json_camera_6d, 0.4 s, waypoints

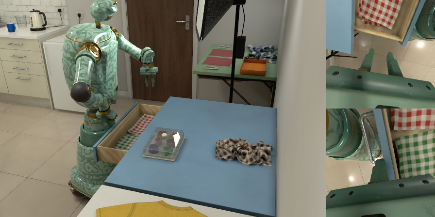R -308 108 1884, 18 73 66, 94 7 -33, 0. L -87 -158 2112, 6 93 37, -95 -6 31, 33. Base. Camera 1638, -2 -90 -43
{"right": {"position": [-0.308, 0.108, 1.884], "rotation": [0.281, -0.684, 0.673, 0.943, 0.067, -0.325], "gripper": 0.000}, "left": {"position": [-0.087, -0.158, 2.112], "rotation": [-0.314, 0.366, -0.876, -0.947, -0.060, 0.315], "gripper": 0.033}, "base": [0.000, 0.000, 0.000]}

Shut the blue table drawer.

{"right": {"position": [-0.258, 0.115, 1.870], "rotation": [0.257, -0.633, 0.730, 0.929, -0.047, -0.368], "gripper": 0.000}, "left": {"position": [-0.077, -0.168, 2.113], "rotation": [-0.314, 0.375, -0.872, -0.946, -0.053, 0.318], "gripper": 0.033}, "base": [0.000, 0.000, 0.000]}
